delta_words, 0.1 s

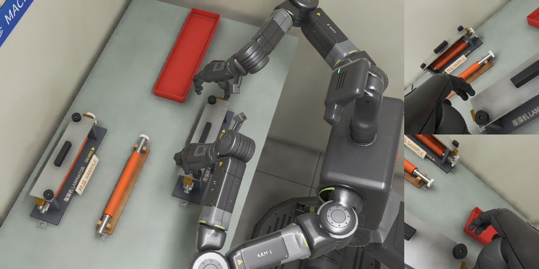R 46 1311 948, 0 100 0, -95 0 33, 70, tips 15 5 124, 24 89 126, 6 90 125, -10 40 66, -21 39 60. L 3 1310 693, 0 100 0, 95 0 -33, 70, tips 15 -4 125, 24 -89 126, 6 -90 125, -10 -40 66, -22 -39 60. Base. Camera 1456, 1 85 52, 100 -1 0

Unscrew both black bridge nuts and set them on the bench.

R right 0 cw 1 close 1t500501500i500499500m500498500r500500500l500500500 L right 0 cw 1 close 1t500499500i500501500m500501500r500499500l500500501 B500500500
